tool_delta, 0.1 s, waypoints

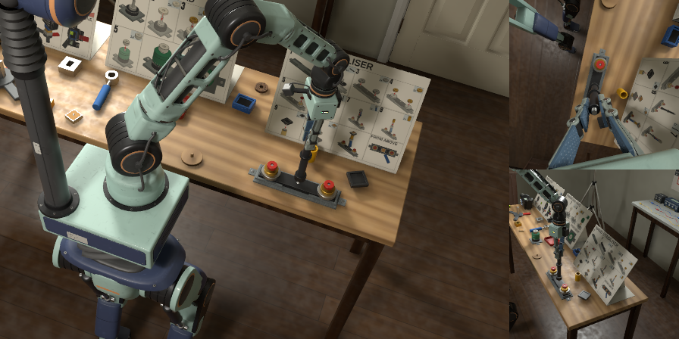R 275 1211 1098, 0 100 0, -17 0 98, 21. Base. Camera 1425, 8 77 63, 99 -11 0

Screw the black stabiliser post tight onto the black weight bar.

R500498508500500500480 B500500500
